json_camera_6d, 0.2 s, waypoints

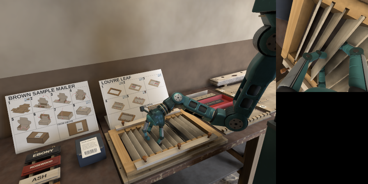R 44 231 829, -38 91 18, 84 25 48, 52, tips 0 7 143, 41 24 153, -41 24 153. Base. Camera 1369, -8 -92 -38
{"arm": {"position": [0.044, 0.231, 0.829], "rotation": [-0.388, -0.331, 0.860, 0.841, 0.255, 0.477], "gripper": 0.052, "thumb": [0.000, 0.007, 0.143], "index": [0.041, 0.024, 0.153], "middle": [-0.041, 0.024, 0.153]}, "base": [0.000, 0.000, 0.000]}

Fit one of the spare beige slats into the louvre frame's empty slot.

{"arm": {"position": [0.044, 0.231, 0.829], "rotation": [-0.389, -0.333, 0.859, 0.840, 0.254, 0.479], "gripper": 0.077, "thumb": [0.000, -0.015, 0.156], "index": [0.053, 0.031, 0.152], "middle": [-0.054, 0.031, 0.152]}, "base": [0.000, 0.000, 0.001]}
